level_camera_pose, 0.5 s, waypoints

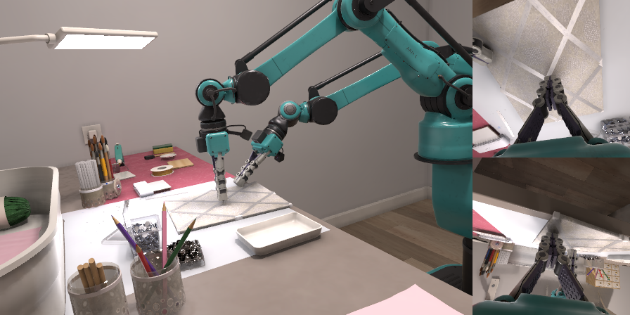R -20 294 986, -66 64 -39, 51 0 -86, 0. L -68 286 861, 0 100 0, 26 0 -97, 0. Camera 322, -2 22 97, 99 11 0
R495573497434564461551500414000 L483572465500600500526500403000

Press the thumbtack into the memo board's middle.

R495574497434564461551500414000 L483573465
